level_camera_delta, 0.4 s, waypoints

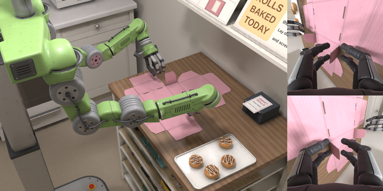R 172 1033 1149, -21 73 65, -24 -68 69, 30, tips 18 -22 147, 18 24 147, -18 23 147, -18 -21 146. L 43 1034 1409, 39 73 -56, -40 68 61, 28, tips 18 23 147, 18 -21 147, -18 -21 147, -18 23 147. Base. Camera 1973, -2 65 76, 100 3 0

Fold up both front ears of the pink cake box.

R419519434491483496479t500513497i500484496m500485496r500514496 L400519476508517505489t500495500i500503500m500503500r500495500 B500500500
